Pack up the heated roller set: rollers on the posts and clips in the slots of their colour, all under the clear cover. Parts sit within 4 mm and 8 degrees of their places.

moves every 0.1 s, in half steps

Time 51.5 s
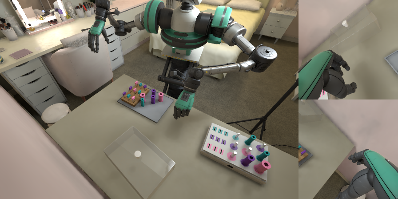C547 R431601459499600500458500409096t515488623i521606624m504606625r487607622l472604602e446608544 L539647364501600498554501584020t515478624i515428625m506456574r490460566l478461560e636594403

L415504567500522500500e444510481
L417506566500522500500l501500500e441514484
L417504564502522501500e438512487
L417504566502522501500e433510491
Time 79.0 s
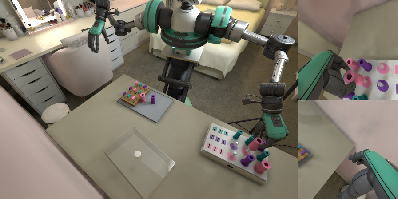C547 R431601459500600500458500409096t515488623i521606624m504606625r487607622l472604602e446608544 L616639321501600498490502599015t514475624i515434625m506455562r490458556l478459551e659586418

L496508499502500501500
L498512499
L501516498
L502522499
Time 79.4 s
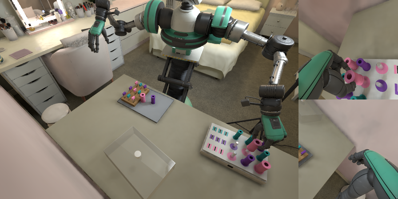C547 R431601459500600500458500409096t515488623i521606624m504606625r487607622l472604602e446608544 L615641320501600499490501599015t514475624i515434625m506455562r490458556l478459551e659587417

L502528499
L500534500
L500536500
L500534500
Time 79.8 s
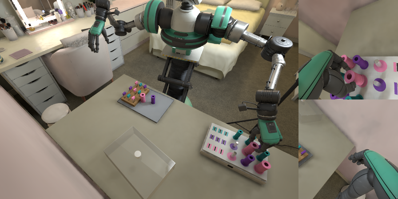C547 R431601459500600500458500409096t515488623i521606624m504606625r487607622l472604602e446608544 L615648320501600499490501599015t514475624i515434625m506455562r490458556l478459551e658589417

L500526500
L501514502
L500504500
hold
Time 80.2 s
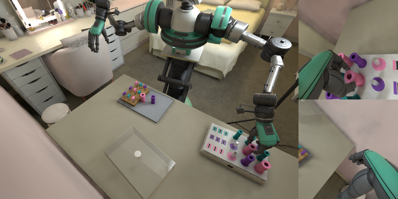C547 R431601459500600500458500409096t515488623i521606624m504606625r487607622l472604602e446608544 L615652320501600499490501599015t514475624i515434625m506455562r490458556l478459551e658589417

hold
Lt501490498i501509498
L500500500t500497499i500503499
Lt500501500i500499500
L500496500t500501500i500499500
L501478502t500502500i500498500
L493458506t500502500i500498500
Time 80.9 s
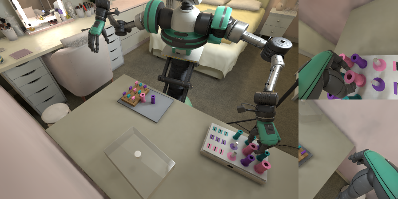C547 R431601458500600500458500409096t515488623i521606624m504606625r487607622l472604602e446608544 L615649321501600499490501599019t514477624i515431625m506455562r490458556l478459551e658589417

L475458520500506500500t500505500i500495500m500501502r500501501l500501501
L453468537500514500500t500503500i500495500m500501506r500503503l501502503
L432486553502520499500t501502500r500501506l501502505e508488506
L421498565502524499500m500500506r500501505l500501503
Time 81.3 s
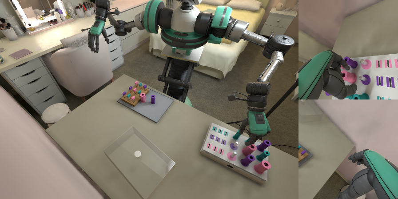C547 R431601459500600500458500409096t515488623i521606624m504606625r487607622l472604602e446608544 L603643330501600499501501600024t515481624i515426625m506456568r490460561l479461555e660587418

L418504568500524500500m500500506l500500502
L418506568500524500500r500500502l500500502
L416506569502524501500r500500502
L416506569502524501500m500500502r500500502
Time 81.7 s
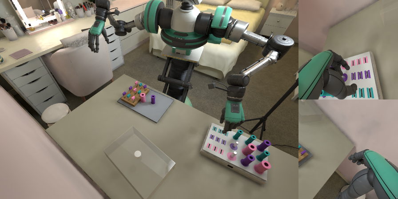C547 R431601459500600500458500409096t515488623i521606624m504606625r487607622l472604602e446608544 L585645345501600499519501598025t515481624i515426625m506456573r490460564l478461557e660587419

L416506569502524499500r500500502l501500502
L416504569500524500500r500500502
L415504567501524502500e477504480
L417504566502524501500l500500501
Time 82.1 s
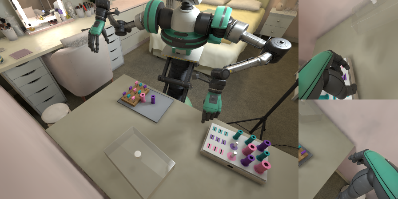C547 R431601459500600500458500409096t515488623i521606624m504606625r487607622l472604602e446608544 L567646360501600499536501593025t515481624i515426625m506456574r490460566l479461559e656589415

L418504568502524499500
L416504569500524500500
L415504567501524502500
L416504569501524502500
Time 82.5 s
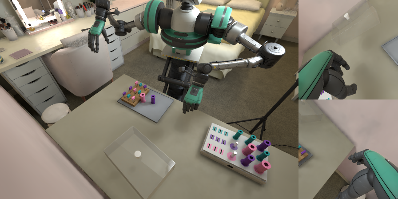C547 R431601459500600500458500409096t515488623i521606624m504606625r487607622l472604602e446608544 L549647375501600499553500585025t515481624i515426625m506456574r490460566l479461559e648593409

L418506568500524500500e445514470
L418506568500524500500e440512472
L417504566500524500500e436514473
L418504568502524499500e431516477
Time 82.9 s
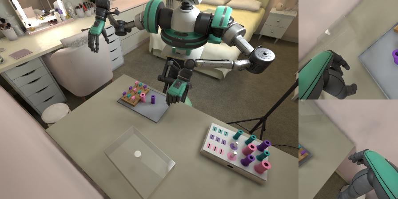C547 R431601459499600500458500409096t515488623i521606624m504606625r487607622l472604602e446608544 L530648389501600499567500574025t515481624i515426625m506456574r490460566l479461559e635596403

L416506569502524499500e427518480
L416504569501524502500e425516485
L419506566501524502500e424516489
L426510559501524502500e427514494
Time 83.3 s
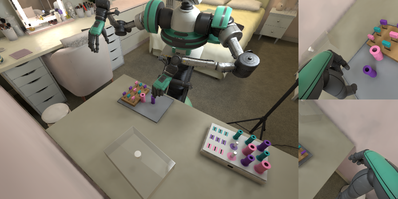C547 R431601459500600500458500409096t515488623i521606624m504606625r487607622l472604602e446608544 L512650404501600500580500561025t515481624i515426625m506456574r490460566l479461559e618600400

L446522543500516500500
L470528526500508500500
L489520512
hold
